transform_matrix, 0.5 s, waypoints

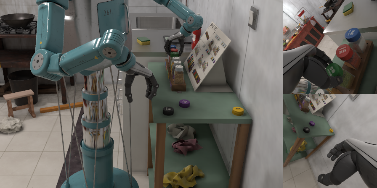R 422 -309 213, 0 0 -100, 50 86 0, 54, tips 15 12 124, 21 81 126, 4 81 125. L 212 454 122, -1 2 -100, 100 2 -1, 38, tips 22 -19 124, 20 -73 125, 4 -71 125. Base. Camera 912 -1187 680, -44 80 -41, 87 49 1
right matrix: -0.864 0.503 -0.003 0.422 0.503 0.864 -0.001 -0.309 0.002 -0.002 -1.000 0.213; gripper: 0.054; thumb: 0.015 0.012 0.124; index: 0.021 0.081 0.126; middle: 0.004 0.081 0.125
left matrix: -0.024 1.000 -0.013 0.212 1.000 0.024 0.016 0.454 0.016 -0.013 -1.000 0.122; gripper: 0.038; thumb: 0.022 -0.019 0.124; index: 0.020 -0.073 0.125; middle: 0.004 -0.071 0.125
base: 0.000 0.000 0.000

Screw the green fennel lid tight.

right gripper: 0.053; thumb: 0.015 0.013 0.124
left matrix: -0.019 1.000 -0.013 0.212 1.000 0.019 0.015 0.454 0.015 -0.013 -1.000 0.126; gripper: 0.041; thumb: 0.021 -0.018 0.124; index: 0.020 -0.074 0.125; middle: 0.004 -0.074 0.125
base: 0.000 0.000 -0.001
